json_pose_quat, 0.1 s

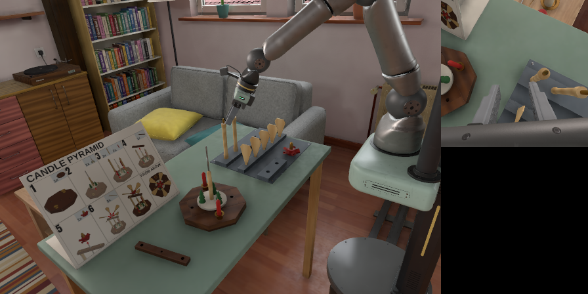R 524 315 207, 40 25 -89, 53 -85 0, 38. Base. Camera -86 1103 642, 56 -67 -48, -79 -61 -7
{"arm": {"position": [0.524, 0.315, 0.207], "rotation": [0.065, -0.933, -0.270, -0.231], "gripper": 0.038}, "base": [0.000, 0.000, 0.000]}

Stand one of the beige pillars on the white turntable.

{"arm": {"position": [0.551, 0.287, 0.210], "rotation": [0.059, -0.939, -0.246, -0.232]}}
